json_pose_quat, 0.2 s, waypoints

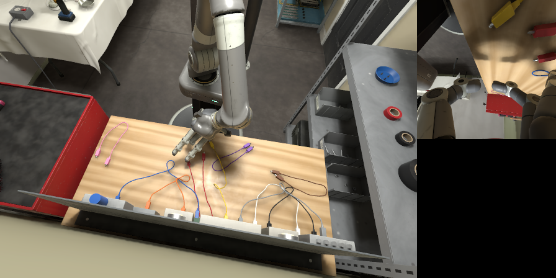R 363 42 918, -8 -60 -79, 100 -2 -8, 20, tips 0 -23 158, 30 125 157, 0 21 160, -30 125 157. Base. Camera 760 216 1666, -45 -11 -89, -30 95 3
{"arm": {"position": [0.363, 0.042, 0.918], "rotation": [0.196, 0.669, 0.671, -0.253], "gripper": 0.020, "thumb": [0.000, -0.023, 0.158], "index": [0.030, 0.125, 0.157], "middle": [0.000, 0.021, 0.160], "ring": [-0.030, 0.125, 0.157]}, "base": [0.000, 0.000, 0.000]}

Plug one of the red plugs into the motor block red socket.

{"arm": {"position": [0.370, 0.046, 0.922], "rotation": [0.162, 0.749, 0.590, -0.254], "middle": [0.000, 0.021, 0.159], "ring": [-0.030, 0.125, 0.156]}}
